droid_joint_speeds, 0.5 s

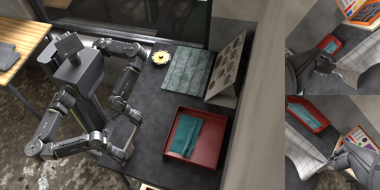R joints 117 85 -115 124 69 -61 42, 470 -340 134, 0 0 -100, 100 5 0, 0, tips 11 39 102, 19 44 106, 1 45 105, -10 39 103, -24 40 92. L joints 109 -5 -105 96 71 -81 107, 460 -136 135, 1 0 -100, -100 -4 -1, 0, tips 14 -43 101, 21 -50 105, 3 -40 106, -11 -38 102, -23 -40 92. Torso joints 636. Base. Camera 949 -679 1422, -35 47 -81, 90 42 -14

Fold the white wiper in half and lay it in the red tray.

[-0.08, -0.46, 0.07, -0.28, -0.16, 0.19, 0.31, 1.00, 0.000, 0.000, 0.000, 0.000, 0.000, 0.000, 0.000, 0.000, 0.000, 0.000, 0.000, 0.000, 0.000, 0.000, 0.000, 0.23, 0.17, -0.26, -0.08, -0.04, 0.29, -0.16, 1.00, 0.000, 0.000, 0.000, 0.000, 0.000, 0.000, 0.000, 0.000, 0.000, 0.000, 0.000, 0.000, 0.000, 0.000, 0.000, 0.001, 0.000, 0.000, 0.000]
